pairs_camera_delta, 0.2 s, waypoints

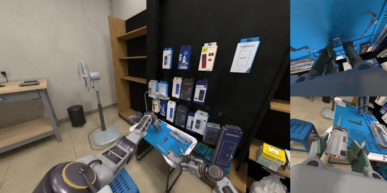R 249 453 680, -52 22 82, 80 -21 57, 66. L 138 331 1019, 41 67 61, -64 -26 72, 26. Camera 690, 0 -94 -34

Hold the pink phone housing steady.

R: position x=+0 y=+0 z=+0 grip=-9 | L: position x=+0 y=+1 z=+1
